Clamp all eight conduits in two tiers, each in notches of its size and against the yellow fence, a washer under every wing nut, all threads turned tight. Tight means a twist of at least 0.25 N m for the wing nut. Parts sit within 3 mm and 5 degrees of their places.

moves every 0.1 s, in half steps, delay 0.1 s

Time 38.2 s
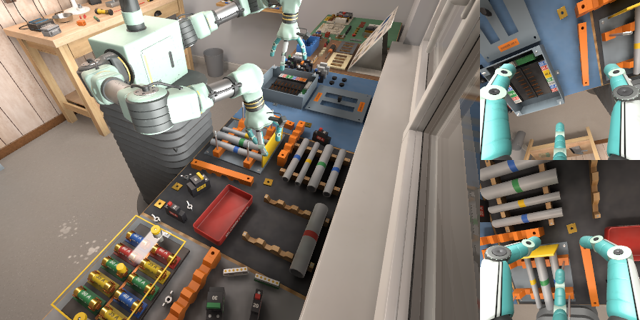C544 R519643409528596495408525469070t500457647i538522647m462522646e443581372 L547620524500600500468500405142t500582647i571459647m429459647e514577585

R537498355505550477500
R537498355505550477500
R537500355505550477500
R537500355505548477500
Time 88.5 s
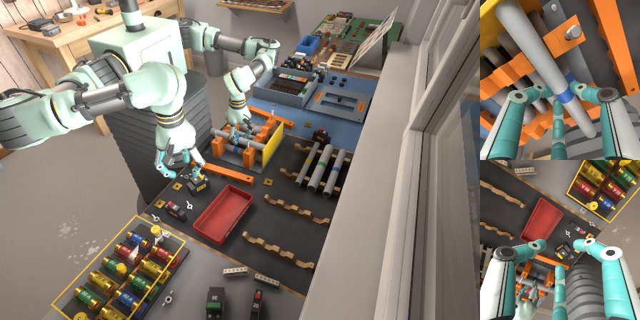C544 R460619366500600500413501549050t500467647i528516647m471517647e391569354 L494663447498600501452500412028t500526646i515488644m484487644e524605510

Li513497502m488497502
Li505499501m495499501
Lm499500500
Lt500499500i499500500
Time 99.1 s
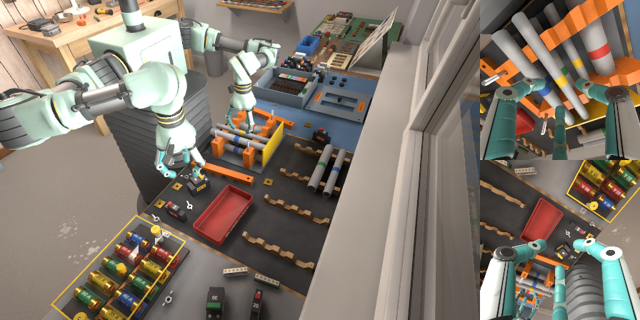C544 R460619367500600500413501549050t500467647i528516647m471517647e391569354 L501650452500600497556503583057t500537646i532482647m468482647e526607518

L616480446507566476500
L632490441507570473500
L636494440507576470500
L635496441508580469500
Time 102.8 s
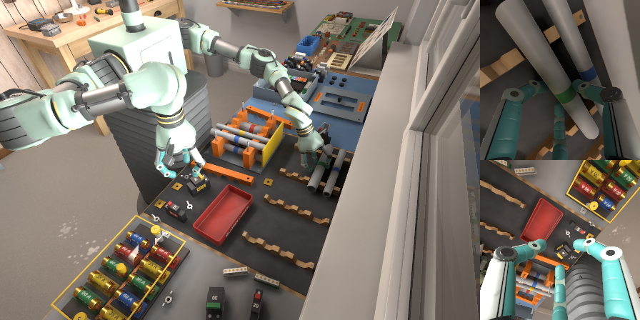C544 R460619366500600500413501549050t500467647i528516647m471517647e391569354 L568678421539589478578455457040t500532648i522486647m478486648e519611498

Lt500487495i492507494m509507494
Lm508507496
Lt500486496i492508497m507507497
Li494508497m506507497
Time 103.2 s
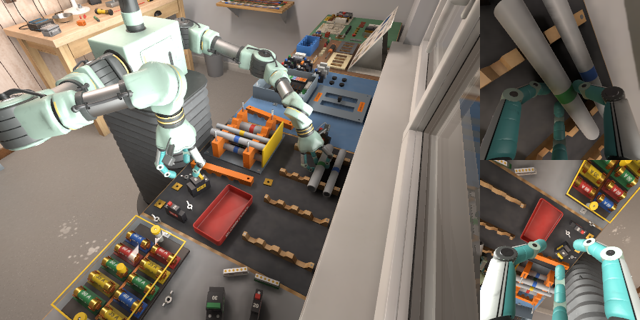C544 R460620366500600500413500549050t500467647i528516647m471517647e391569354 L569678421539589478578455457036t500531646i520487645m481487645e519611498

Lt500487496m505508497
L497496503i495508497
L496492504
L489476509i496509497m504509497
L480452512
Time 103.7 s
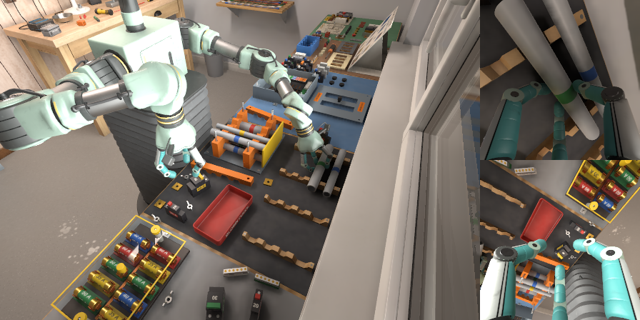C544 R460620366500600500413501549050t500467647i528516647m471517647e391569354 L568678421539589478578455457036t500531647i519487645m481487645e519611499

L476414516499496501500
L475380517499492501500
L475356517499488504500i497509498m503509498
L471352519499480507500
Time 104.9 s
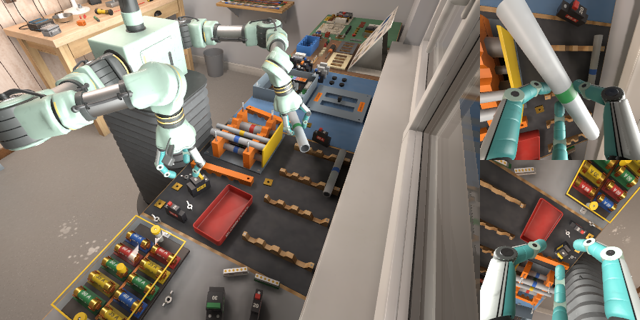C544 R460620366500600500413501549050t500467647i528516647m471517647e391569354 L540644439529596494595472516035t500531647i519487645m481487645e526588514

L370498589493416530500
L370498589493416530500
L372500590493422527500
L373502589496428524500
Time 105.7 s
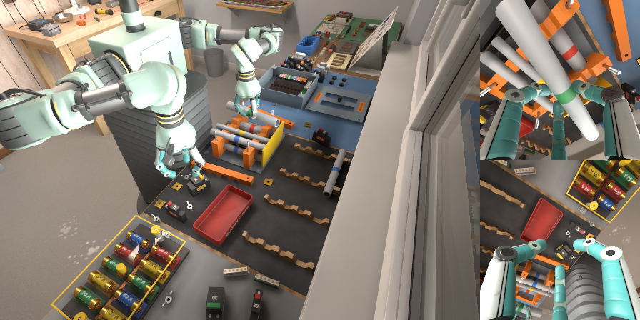C544 R460619367500600500413501549050t500467647i528516647m471517647e391570354 L502646463504600500556498583033t500531647i517487644m483487644e528603526

L486556512
L496538504
L497518503
Li496508497m504509497
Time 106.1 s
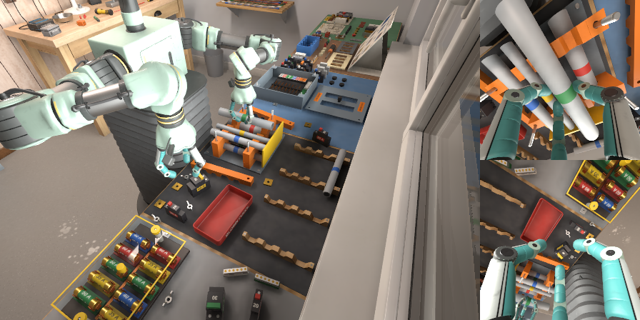C544 R460620366500600500413500549050t500467647i528516647m471517647e391570354 L500654465500600500548500587033t500531647i517487644m483487644e527609528

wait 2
Li494507497m506507497
hold
L500500500
L503514497
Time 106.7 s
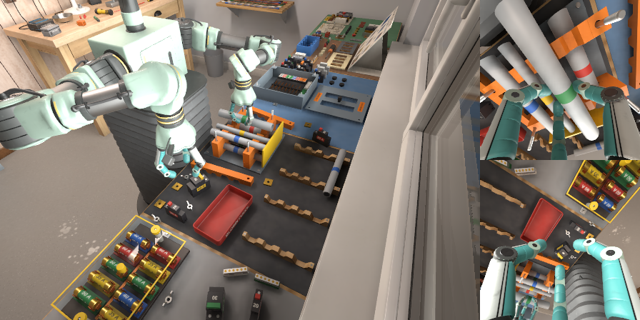C544 R460620366500600500413501549050t500467647i528516647m471517647e391570354 L500655465500600500549500587033t500531647i517487644m483487644e527610528

L504530493
L507540493500498503500
L510540493
L513528493
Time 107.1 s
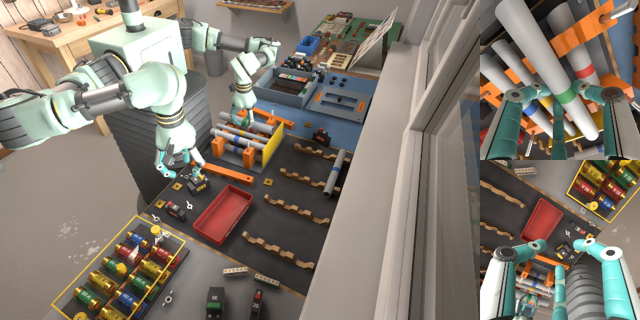C544 R460620366500600500413501549050t500467647i528516647m471517647e391570354 L500659464499600500548500588033t500531647i517487644m483487644e527613528

L514516494499500499500
hold
Lt500488496
Lt500492498i499504499m501504499
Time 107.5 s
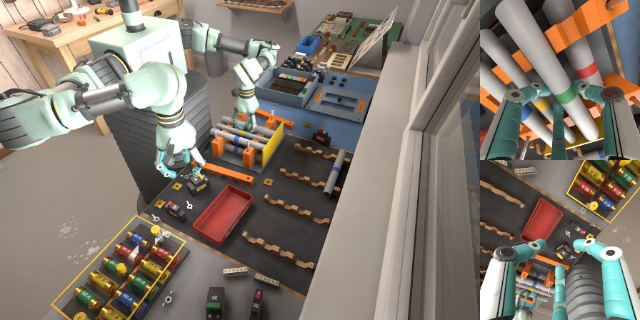C544 R460619366500600500413501549050t500467647i528516647m471517647e391570354 L502662463499600500548500588033t500531647i517487644m484487644e526614528

L501498501500500500500t500499499i507499501m492499501
Lt500504500i513496502m487496502
Lt500505500i513496502m486496502
Li512496502m487496502
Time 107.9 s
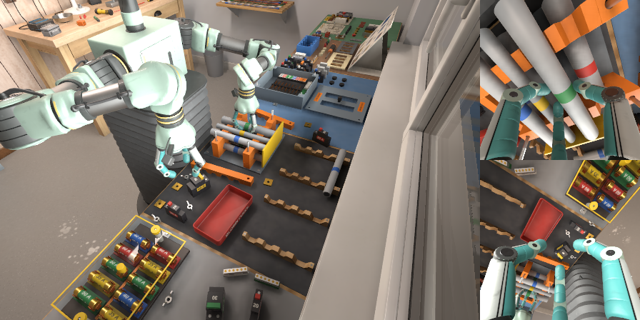C544 R460620366500600500413501549050t500467647i528516647m471517647e391570354 L503662463500600500548500588045t500533647i525485646m476484645e526614528

Li505498501m494498501
Li501499500m499499500
hold
Li499500500m501500500
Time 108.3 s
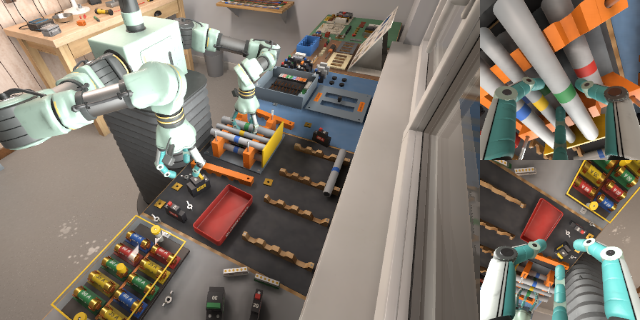C544 R460619367500600500413501549050t500467647i528516647m471517647e391570354 L503662463499600500548500588056t500536647i531482647m468482647e526614528

hold
hold
L499452501t500497499i497502499m503502499
L503412500501504499500t500488497i487508496m513508496
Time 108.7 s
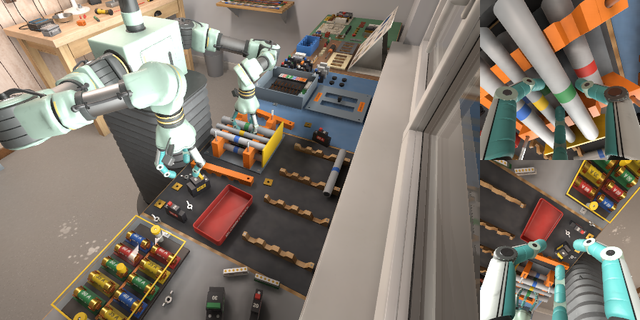C544 R460620366500600500413501549050t500467647i528516647m471517647e391570354 L503662463499600500548500588056t500536647i531482647m469482647e527614528

L527400484501520490500t500496499i495503499m505503499
L552420467504538482500t500488497i485509495m515508495
L582452446507550476500t500504502i505497502m495497502
L605474432508556472500
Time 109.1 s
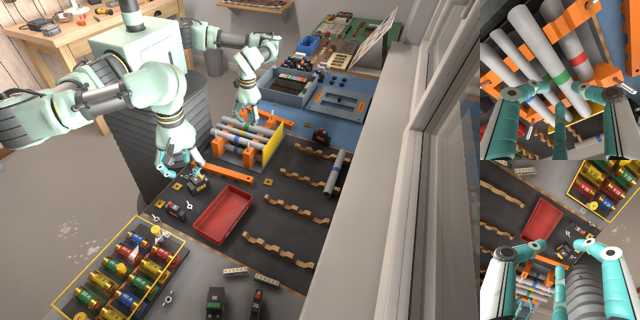C544 R460619367500600500413501549050t500467647i528516647m471517647e391570354 L507649460505600501557497582031t500526644i519489644m480489643e528600523

L617488424509560470500t500507502
L623494421508564469500
L624496423508568466500
L624498423508570466500
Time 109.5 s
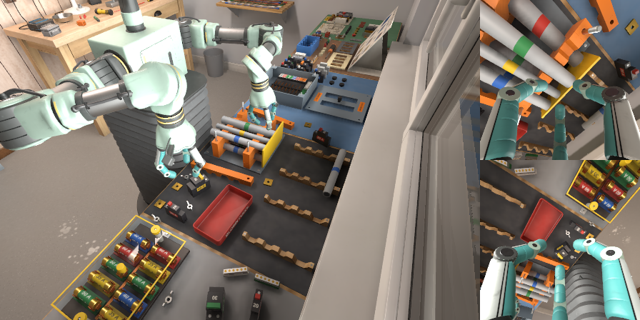C544 R460620366500600500413500549050t500467647i528516647m471517647e391570354 L525648448520598502579483559048t500532647i527484646m472484646e527592515

L624498423508572463500
L626498421508574463500
L626498421508574463500
L624500423508574463500
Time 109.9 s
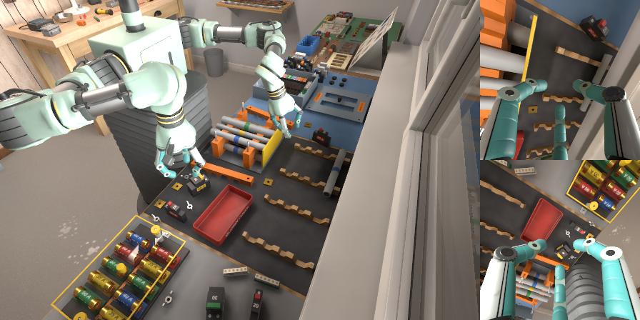C544 R460620366500600500413501549050t500467647i528516647m471517647e391569354 L545648436537593496590466526048t500532647i528484646m472484646e524589508

L622508426508572463500
L613522429508572463500
L594550443508570463500
L571580458508566466500
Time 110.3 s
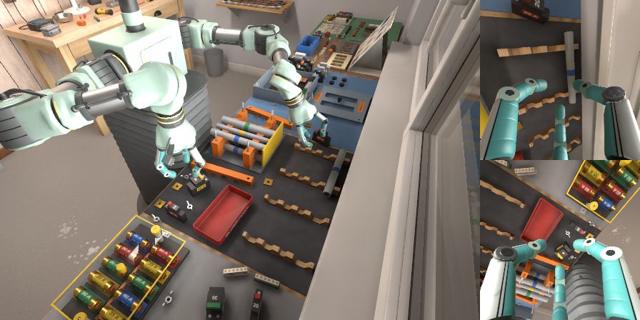C544 R460619366500600500413501549050t500467647i528516647m471517647e391569354 L564649424549585483585449489048t500532647i528484646m472484646e522594503

L549604472505554472500
L534610482502540480500
L518586490501524487500
L508554497
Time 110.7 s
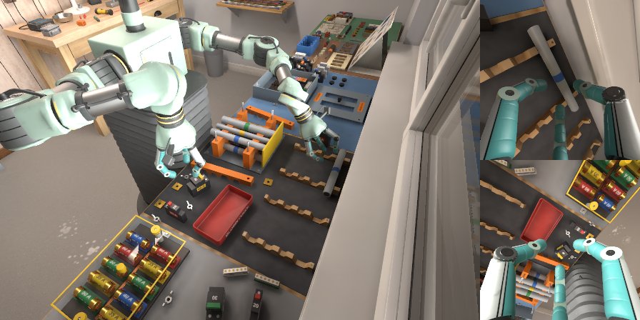C544 R460619367500600500413501549050t500467647i528516647m471517647e391569354 L573663418555579472571438465048t500532647i528484646m472484646e521606502

L503522500500506497500
hold
hold
hold
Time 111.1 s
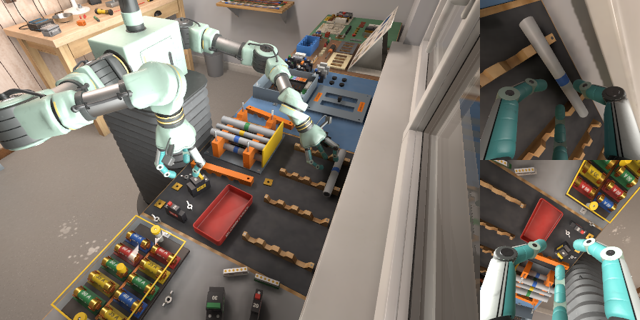C544 R460619366500600500413501549050t500467647i528516647m471517647e391569354 L574668418555578470568437462048t500532647i528484646m472484646e521608502

L497498503
L497498503
L499502501
L513520496
L527540490
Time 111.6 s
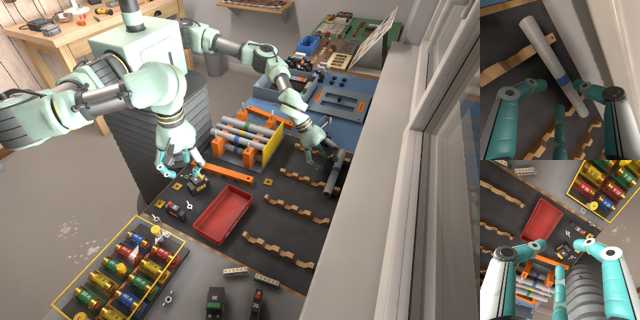C544 R460619366500600500413501549050t500467647i528516647m471517647e391569354 L574669417555578470568437462048t500532647i528484646m472484646e521609502

L535552484
L535552484
L524536490
L513518496
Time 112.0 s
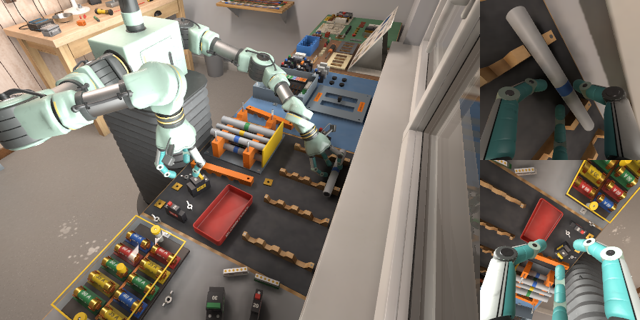C544 R460620366500600500413500549050t500467647i528516647m471517647e391569354 L580677414555578470568438462048t500532647i528484646m472484646e516614494

hold
hold
hold
hold
hold
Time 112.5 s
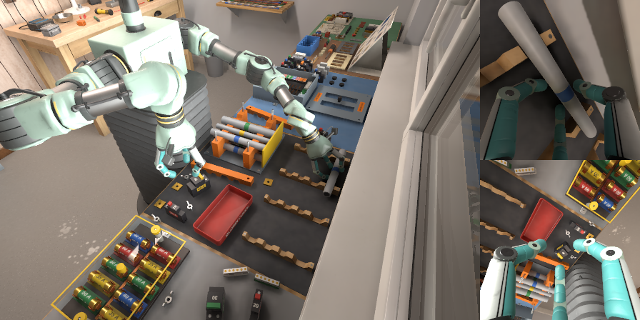C544 R460620366500600500413501549050t500467647i528516647m471517647e391569354 L580678414555578470568437462048t500532647i528484646m472484646e515615493

hold
L496496504
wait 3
Lt500496500i497502500m503502500
Lt500488500i490506500m510505500
L497496506t500488500m510505500
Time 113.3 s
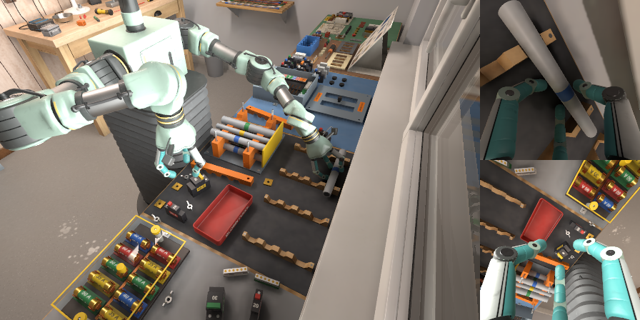C544 R460620366500600500413501549050t500467647i528516647m471517647e391569354 L580678414555578470568437462045t500530647i527485646m473485646e515615493

Lt500494500i490506500m510506500
Lt500497498i498502499m501501499
Lt500492496i494504496m505504496
Lt500487494i490507493m509506493
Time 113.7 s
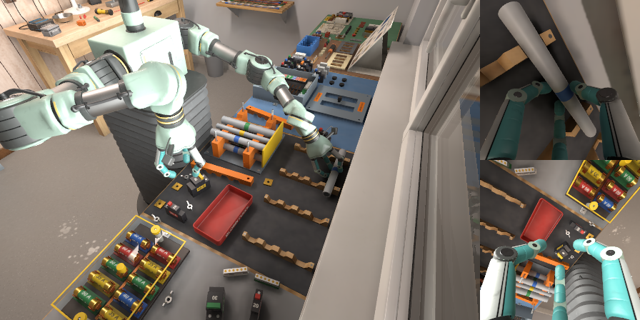C544 R460619366500600500413501549050t500467647i528516647m471517647e391569354 L580678414555578470568437462033t500527648i519488647m481488647e515615493

Li489507494m510507495
hold
hold
hold
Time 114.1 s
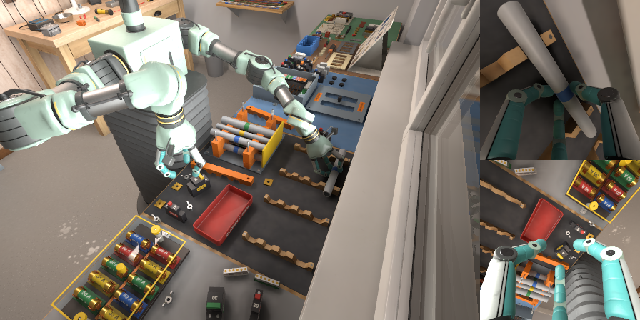C544 R460620366500600500413501549050t500467647i528516647m471517647e391569354 L580678414555578470568437462025t500526647i513489644m486489644e515615493

Li495506497
L493494504
L485480510
L475460515
L466424520499496501500
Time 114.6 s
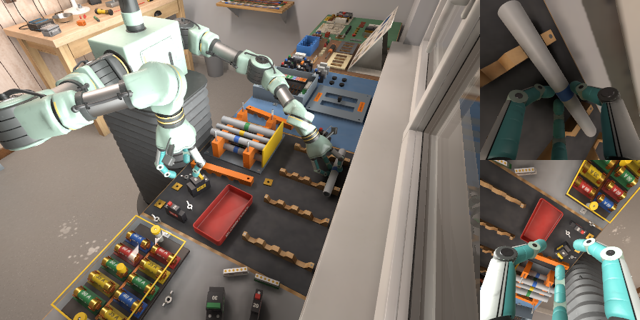C544 R460620366500600500413500549050t500467647i528516647m471517647e391569354 L579676415555578470568437462024t500526647i512490643m487490644e516614495

L464392523497494503500
L472364520499490504500
L479354516497488506500
L472360523499480510500
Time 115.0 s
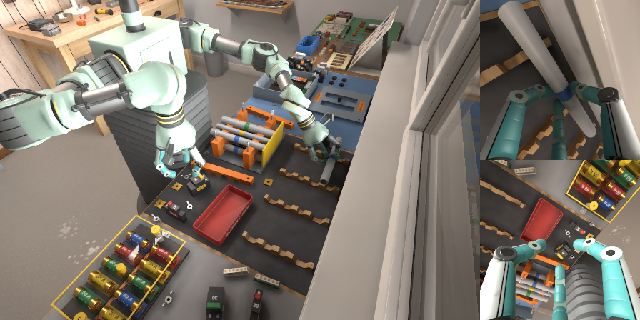C544 R460619367500600500413501549050t500467647i528516647m471517647e391569354 L575659417555578471571438466023t500526647i512489643m487489644e522602502

L460374536496470516500
L435404556495456523500
L417432575492444528500
L400462587492436531500
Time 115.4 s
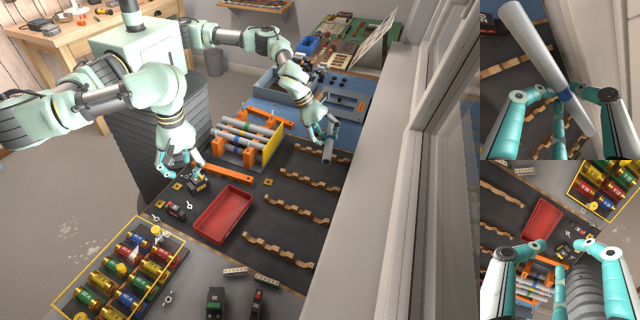C544 R460620366500600500413500549050t500467647i528516647m471517647e391569354 L567643424552583479581445482023t500526647i512489643m487489644e524590506

L394480595491432533500
L390490597491432533500
L389496598491432533500
L387496600491434533500e514504552
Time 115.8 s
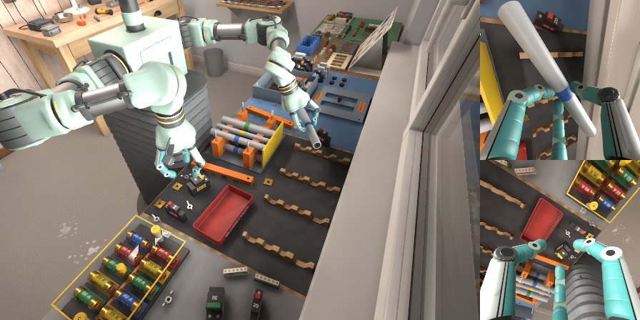C544 R460620366500600500413500549050t500467647i528516647m471517647e391569354 L550641438542590491590459515023t500526647i512489643m487489644e526585514

L387498600492434534500
L389498601492434534500
L389498601492432534500
L389498601492434534500
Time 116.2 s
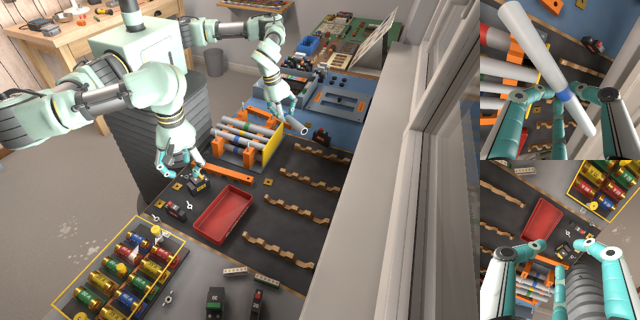C544 R460619366500600500413500549050t500467647i528516647m471517647e391569354 L533641453528596499585476547023t500526647i512489643m487489644e528587523

L389500601494434533500
L389502601493438530500
L391508598493442530500
L408524584493446527500
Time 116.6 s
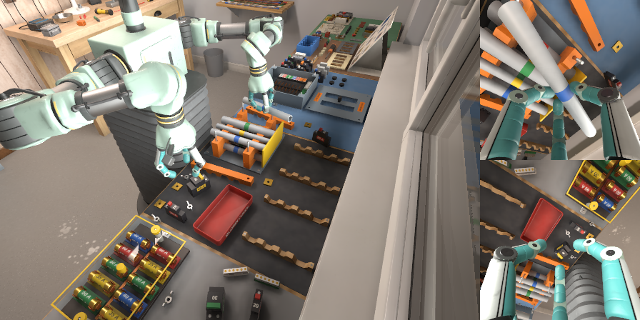C544 R460620366500600500413500549050t500467647i528516647m471517647e391569354 L515641468512599501567491574023t500526647i512489643m487489644e529592533

L429546565493450527500
L457564542495462520500
L478572523
L490560510
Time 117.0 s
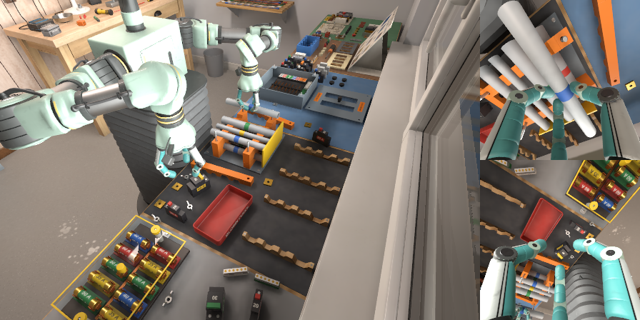C544 R460619367500600500413501549050t500467647i528516647m471517647e391570354 L506649476501600500549500587023t500526647i512489643m487489644e529604541

L496540504
hold
hold
hold
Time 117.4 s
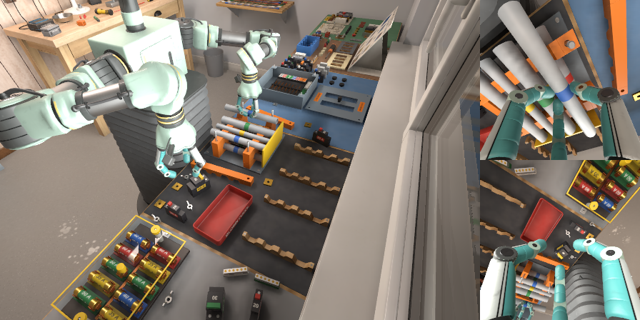C544 R460620367500600500413501549050t500467647i528516647m471517647e391569354 L506655476500600500548501588023t500526647i512489643m487489644e528608542

hold
hold
hold
L500498500
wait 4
L501514499
L506528494
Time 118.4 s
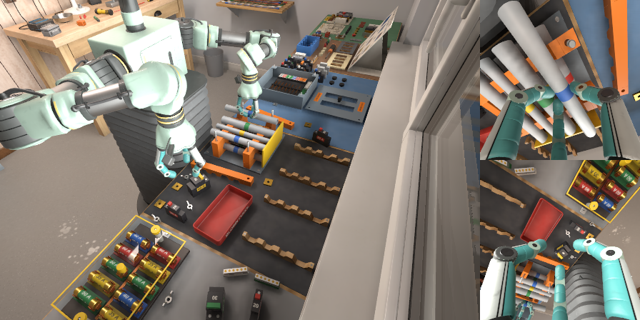C544 R460619367500600500413501549050t500467647i528516647m471517647e391569354 L506655476500600500548500588023t500526647i512489643m487489644e528609542

L507540493
L510538493
L511526494
L513514496
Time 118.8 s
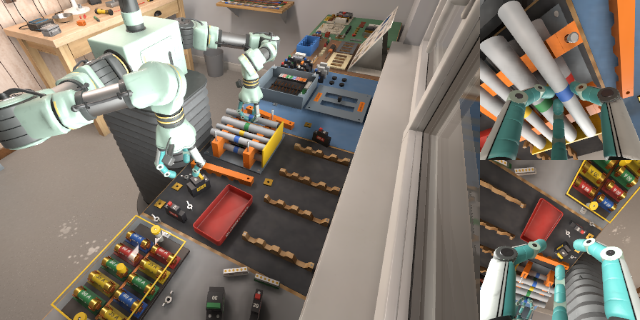C544 R460620366500600500413501549050t500467647i528516647m471517647e391569354 L507661475500600500548500588023t500526647i512489643m487489644e527612541

L510502496
hold
L503498500t500492497i501503499m499503499
Lt500499499i509499502m492499502
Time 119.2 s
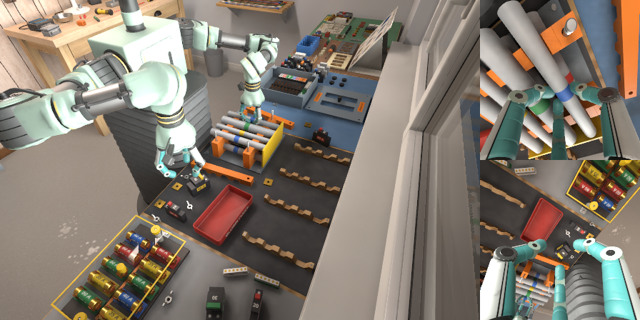C544 R460619367500600500413501549050t500467647i528516647m471517647e391569354 L508662474500600500548500588023t500526647i512489643m487489644e527612541

Lt500504500i514496503m487496503
Lt500505500i514496503m486496503
Lt500505500i512496502m488496502
Lt500502500i505498501m495498501
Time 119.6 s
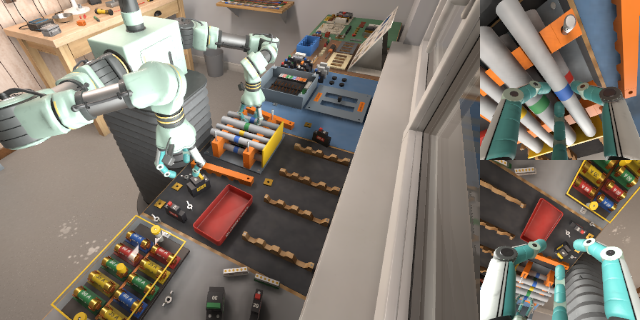C544 R460620366500600500413500549050t500467647i528516647m471517647e391569354 L509662474500600500548500588043t500530647i525485646m475486646e527612541

Li501499500m499499500
Li499500500
Lm501500500
hold
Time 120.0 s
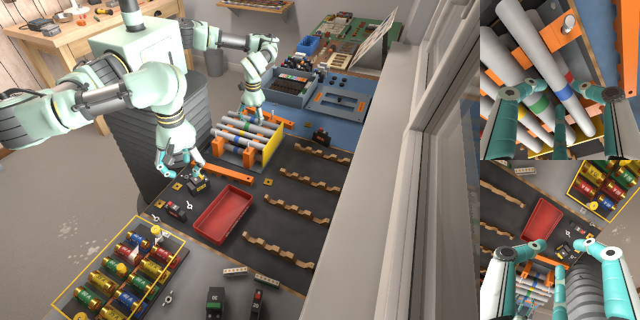C544 R460619367500600500413501549050t500467647i528516647m471517647e391569354 L509662474500600500548500588048t500531647i528484647m472484647e527612541

hold
R505512527500522500500 L504458510
R512530551500544500500 L513420521501502499500
R520552580501562501500 L535396547501504499500
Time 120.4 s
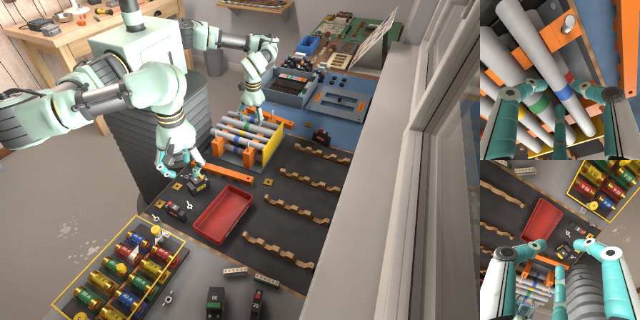C544 R460620368500600500415500552050t500467647i528516647m471517647e392570354 L509660474500600500548500588047t500531647i527484647m473484647e528610542

R524564599500568500500 L555398573500508500500
R526570608500572500500 L571408591500510500500
R527570610500576500500e578540506 L578412600499512501500
R526568608500580500500e581542508 L580414602500512500500
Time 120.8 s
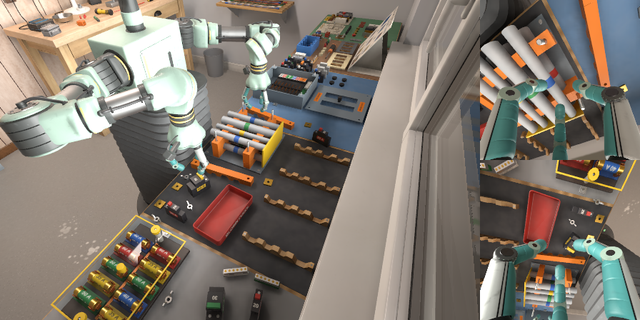C544 R464630382500600499438500579050t500467647i528516647m471517647e401576354 L517645484500600500552500586047t500531647i527484647m473484647e527598555

R526568606501582499500e587548514 L581414603500512500500
R525568604501582499500e587552517 L580414602500512500500
R525568604501582499500 L580414602500512500500
R526570606501578499500 L580416602500512500500
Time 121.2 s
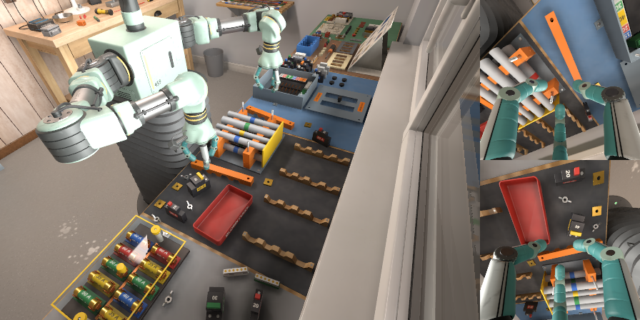C544 R468641398500600499476501597050t500467647i528516647m471517647e414583356 L530632500500600500557500582047t500531647i527484647m473484647e523588570

R526572608500574500500 L575420598500512500500
R526572606500574500500 L555440573
R523570597500572500500 L530464543501506499500
R517568572501562499500
